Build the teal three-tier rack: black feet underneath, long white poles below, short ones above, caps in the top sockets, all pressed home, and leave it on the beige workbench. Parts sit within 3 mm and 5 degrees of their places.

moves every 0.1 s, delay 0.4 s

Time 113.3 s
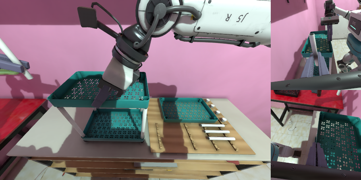C540 R467558296443582500501501600002e581509289 L410536315589542514516499401013e362539238 E500540

hold
R501500500
hold
hold
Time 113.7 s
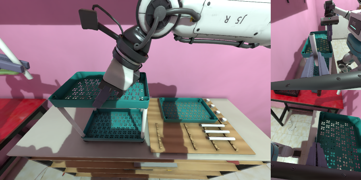C540 R468558296443582500501500600002e581509289 L410536315589542514516499401013e362539238 E500540

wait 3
R500500499
hold
hold
R500499500
hold
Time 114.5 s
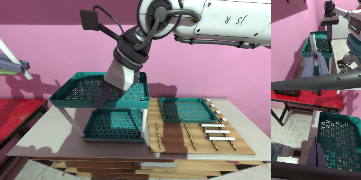C540 R468559296443582500501501600002e581510289 L410536315589542514516499401013e362539238 E500540

hold
R500501500
R500503500
R500504500
R500504500500500500528
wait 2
